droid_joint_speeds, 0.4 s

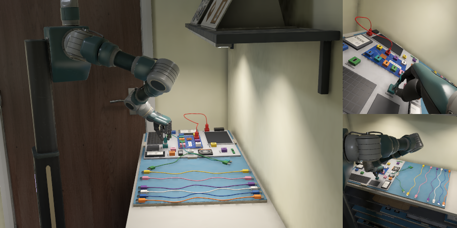R joints 69 40 -121 125 9 -88 130, 408 -100 68, 13 5 -99, 93 -36 10, 2, tips 15 36 124, 15 61 126, 7 46 62, -10 43 56, -22 42 51. Torso joints 856. Camera -209 -1780 593, 35 91 -23, 93 -37 -3

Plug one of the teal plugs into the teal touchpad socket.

[0.03, 0.08, 0.02, 0.07, -0.02, 0.04, 0.00, 1.00, 0.000, 0.000, 0.000, 0.000, 0.000, 0.000, 0.000, 0.000, 0.000, 0.000, 0.000, 0.000, 0.000, 0.000, 0.000, 0.000]
